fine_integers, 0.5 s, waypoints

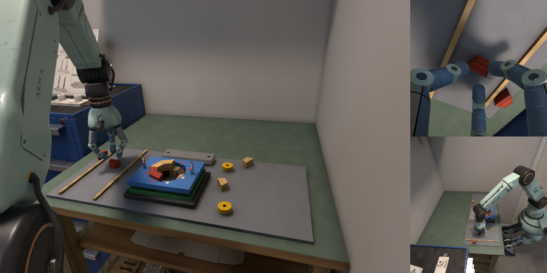R 460 228 62, 0 -1 -100, 3 100 -1, 29, tips 0 -22 147, 19 12 147, -20 11 146. Base. Camera -138 -256 417, 87 27 -41, 28 -96 -4
45989,22796,6227,-461,-31384,168,2908,0,-2238,14669,1942,1159,14650,-1953,1142,14634,0,0,0

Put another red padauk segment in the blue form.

46195,22930,4450,-883,-31351,-51,2903,0,-2234,14669,1951,1109,14646,-1950,1110,14640,13,-1,0
